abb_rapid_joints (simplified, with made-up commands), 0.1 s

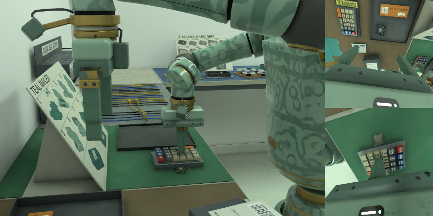R joints 80 13 -85 103 108 -116 31, 413 2 44, 1 0 -100, 99 11 1, 0. L joints 118 49 -97 70 142 -124 65, 573 384 258, 0 0 -100, 0 -100 0, 110. Torso joints 269. Base. Camera 495 866 408, -3 -96 -27, -100 3 0
T_ROB_R: MoveAbsJ [79.5,13.2,-84.6,103.3,108.4,-116.4,30.9], v10, fine, tool0;
T_ROB_R: g_MoveTo 0.0;
T_ROB_L: MoveAbsJ [118.4,49.4,-97.3,70.5,142.3,-124.3,64.5], v10, fine, tool0;
T_ROB_L: g_MoveTo 110.0;
Set_torso [268.9];
Set_base [0.0,0.0,0.0];

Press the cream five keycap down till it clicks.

T_ROB_R: MoveAbsJ [78.3,13.0,-84.9,102.5,107.0,-115.9,30.0], v50, fine, tool0;
T_ROB_L: MoveAbsJ [118.4,49.1,-97.2,69.9,142.4,-124.4,64.3], v30, fine, tool0;
Set_torso [267.9];
Set_base [0.1,0.1,0.0];
